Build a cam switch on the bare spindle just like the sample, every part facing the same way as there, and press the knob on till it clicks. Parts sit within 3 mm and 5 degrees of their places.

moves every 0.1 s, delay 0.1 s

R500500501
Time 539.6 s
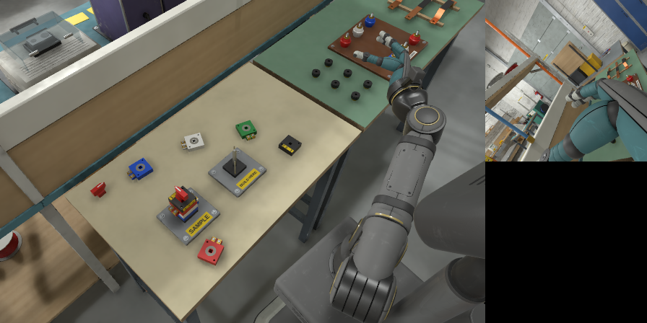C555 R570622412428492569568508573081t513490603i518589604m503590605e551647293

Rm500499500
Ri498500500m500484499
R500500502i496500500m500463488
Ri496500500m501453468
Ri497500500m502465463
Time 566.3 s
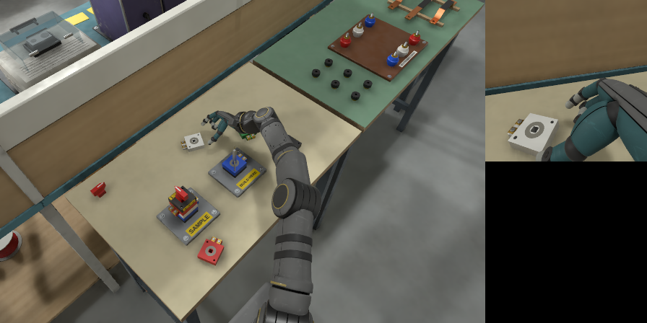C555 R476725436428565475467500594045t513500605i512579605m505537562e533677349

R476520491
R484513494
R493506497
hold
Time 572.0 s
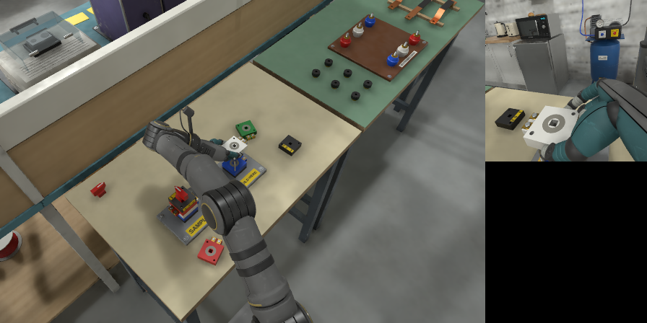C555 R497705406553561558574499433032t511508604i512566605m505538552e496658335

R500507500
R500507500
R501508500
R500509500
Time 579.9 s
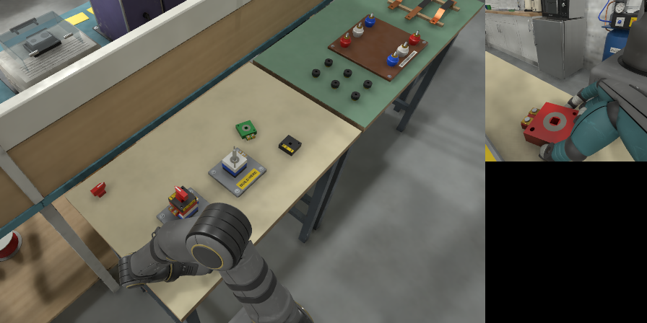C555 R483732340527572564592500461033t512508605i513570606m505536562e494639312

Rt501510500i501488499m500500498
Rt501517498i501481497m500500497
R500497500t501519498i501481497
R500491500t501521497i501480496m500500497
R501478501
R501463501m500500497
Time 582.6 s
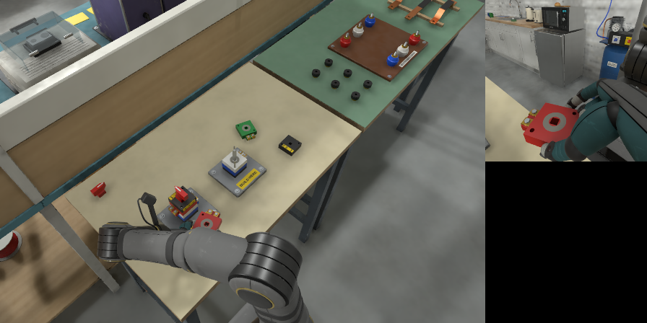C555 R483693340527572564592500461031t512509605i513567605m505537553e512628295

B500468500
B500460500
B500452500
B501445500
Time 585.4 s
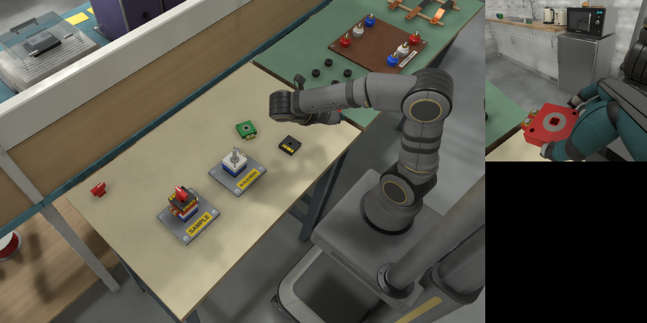C555 R565693428527572564592500461031t512509605i513567605m505537553e593628382

R482489494500483500500
R476487492500476500500
R472487491500470500500
R471489491500467500500
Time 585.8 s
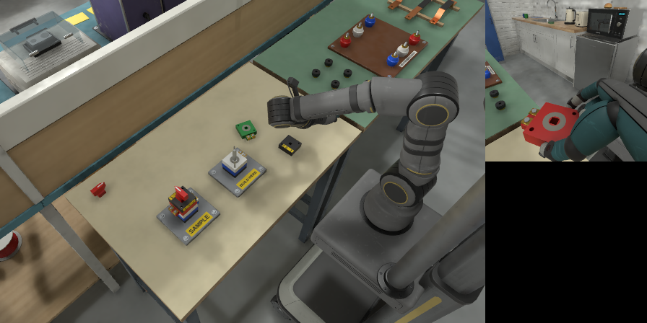C555 R558690426513572569598500481032t514509605i513567605m505538553e595627379

R472492491500466500500
R473494491500466500500
R474495492500467500500
R475496493500466500500
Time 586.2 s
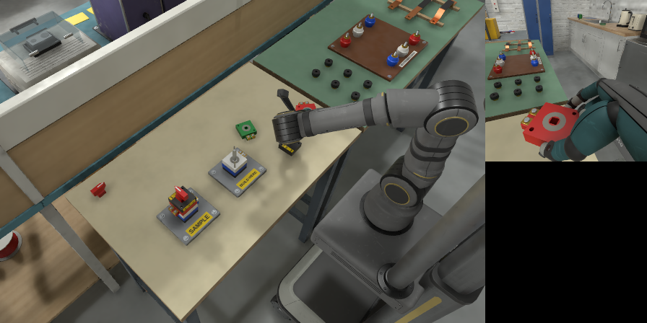C555 R547687422485572568598500522032t514509605i513567605m505538553e600627372

R476497494500466500500
R476498494500466500500
R476499495500466500500t500521497
R476499495500466500500
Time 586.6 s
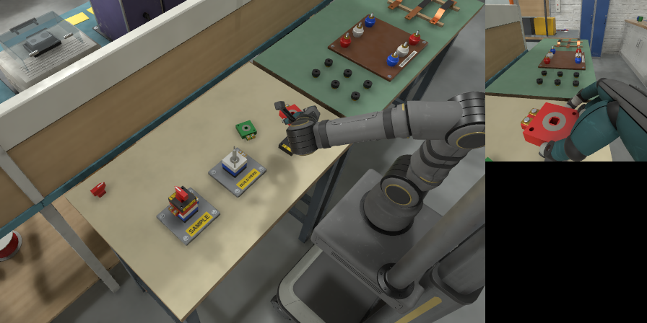C555 R537686420459572556581500559032t514509605i513567605m505538553e608627365

R477500495499466500500
R477500495499466500500
R476501496499466501500
R476501497500466501500
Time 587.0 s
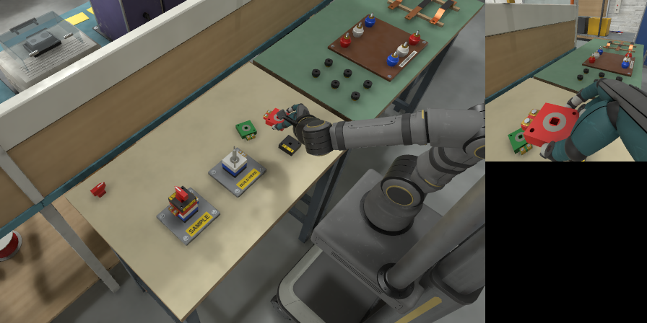C555 R528686417440572535550500587032t512509605i513567605m505538553e616628360

R475502497500467501500
R475504497500467500500
R474505496500466500500
R474507497499466500500
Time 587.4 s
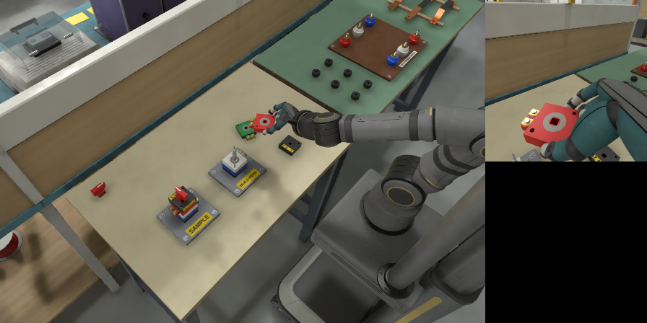C555 R519687414431572508512500599032t512509605i513567605m505538553e620629361

R473509497499466500500
R474510497499467501500t503521497
R477510498500472501500
R482509499500478501500
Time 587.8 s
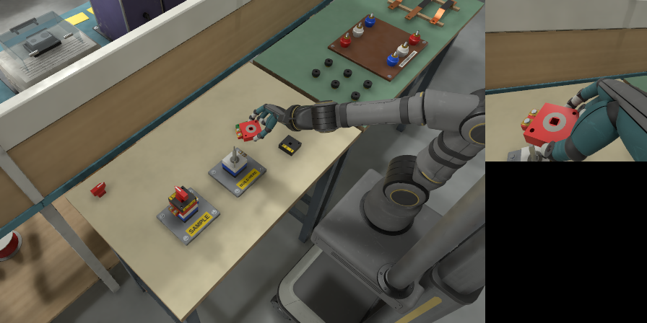C555 R510691411434572480471500596032t513509605i513567605m505538553e618628368

R485508500500483501500
R487509500500484500500
R487511500500484500500
R486515499500482500500
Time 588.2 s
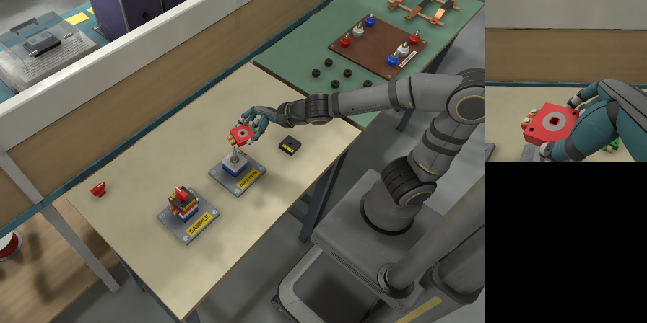C555 R505693411440572466450499587032t513509605i513567605m505538553e615628382

R486518499499481500500
R488521499499482500500
R492522500499484499500
R496518500500488499500
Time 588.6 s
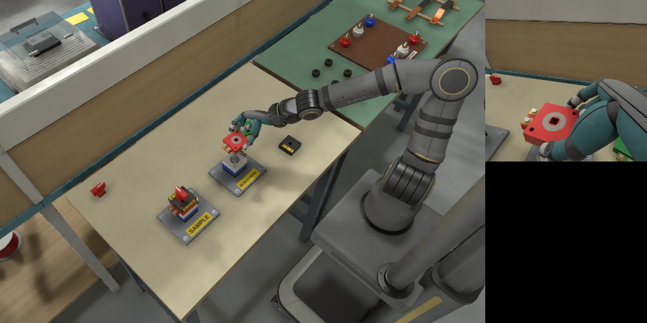C555 R500700410448572453432500574032t513509605i513567605m505538553e614634402

R498510500e499514521
Re499503505
R500500501
hold
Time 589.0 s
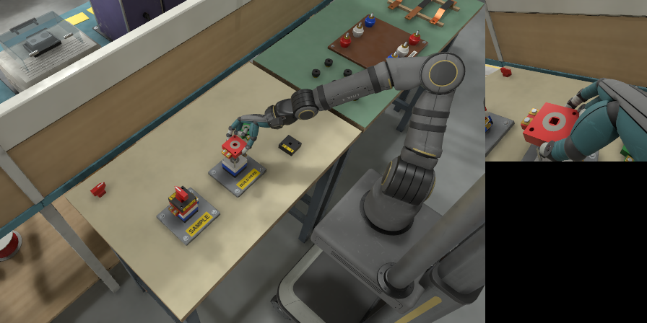C555 R500703409453572449427500568032t513509605i513567605m505538553e614640412

hold
R499503501498499502500
R499507502496499503500
R499509502
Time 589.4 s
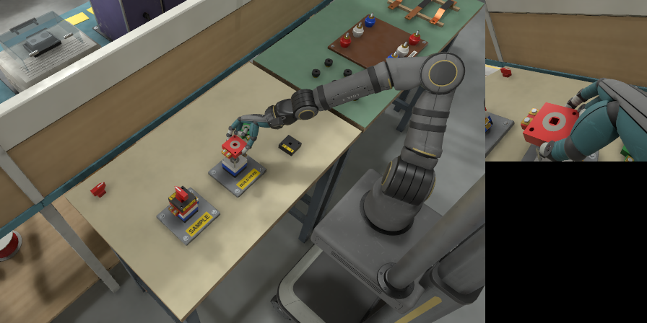C555 R500704409453571448426500568032t513509605i513567605m505538553e614640413

R500507502
R500506500
R500506500
R500507500
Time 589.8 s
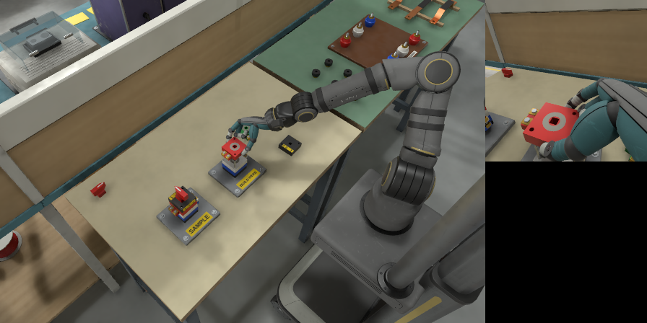C555 R499707410452569446426501567032t513509605i513567605m505538553e613642415

R500508501
R500509500t500521497
R500511500
R500513500
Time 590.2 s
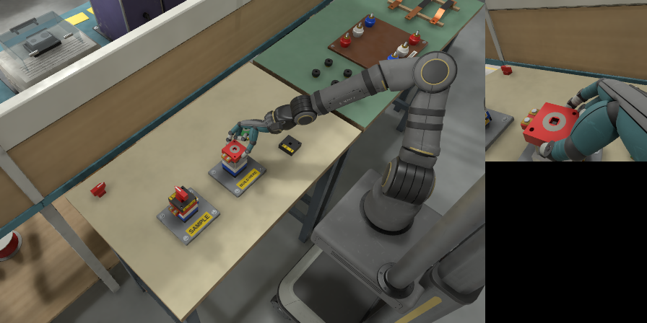C555 R499710410452569446426501567032t513509605i513567605m505538553e611641415

R500515501
R500516501
R500515501e490501501
R500512501e492502502
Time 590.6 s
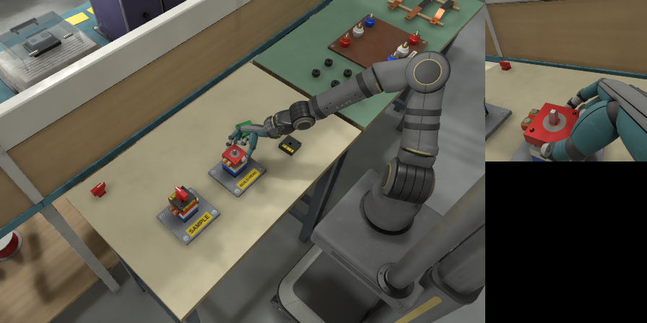C555 R499715410452569446426501567032t512509605i513567605m505538553e608640414

R500508501e495502502
Re497500500
hold
R501500500t502521497
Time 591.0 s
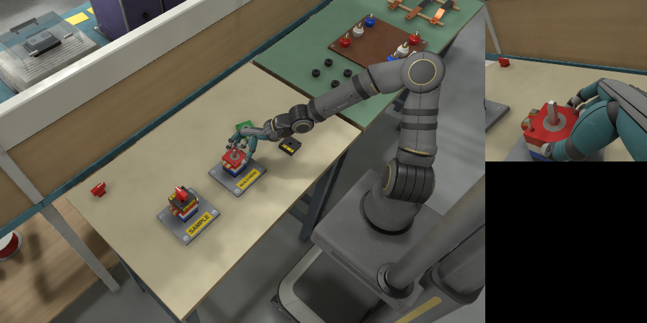C555 R499718410452569446426501567032t512509605i513567605m505538553e605641414

hold
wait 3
Re498499498
R500500501e495496494
Re491492489
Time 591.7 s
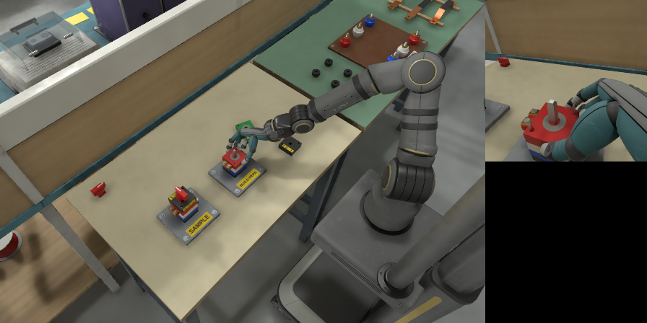C555 R499718410452569446426501567032t513509605i513567605m505538553e605640414

Re488489484
Rt501514498i500487498e487488482
Rt500503500i500497500
R500499500t500499500i500501500
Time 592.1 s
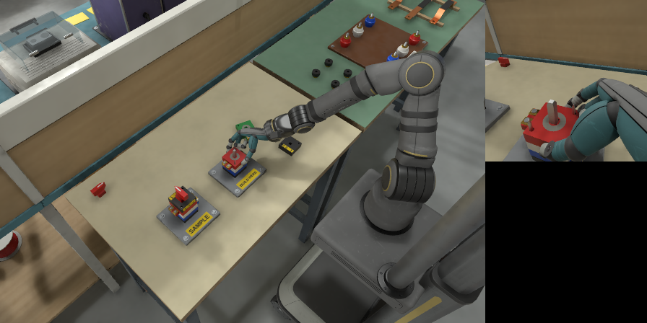C555 R499718410452569446426501567032t513508605i513568605m505538553e602637410

Rt500499500i501501500
Rt500498500i500502500
Rt500498500i500502500
R501498501t500494500i500507500m500499502
R503495504t500494500i500508500m500499505
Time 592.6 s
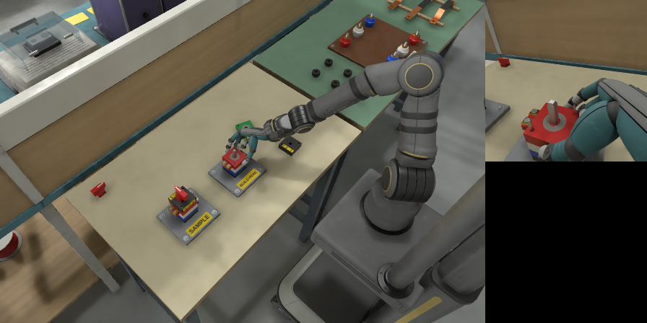C555 R499718410452569446426501567037t513505605i513571605m505538553e601636408

R508491509e519506509
R516485517m500500505e530506508
R523480524500500501500m500500505e527496491
R534482529499499501500e519486475
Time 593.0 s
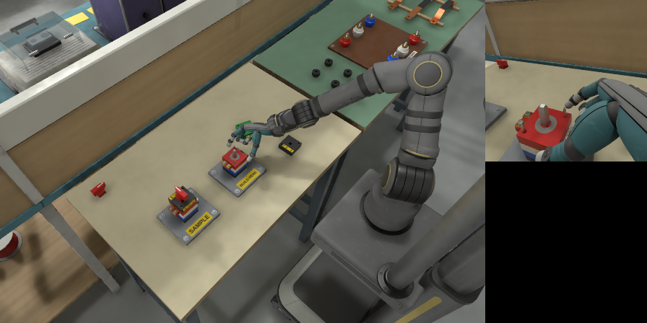C555 R503714413452569446426501567046t513500605i513578605m505537559e607637410

R546493532e515485472
R556504535497498501500e517492482
R562509538
R563511538497498502500
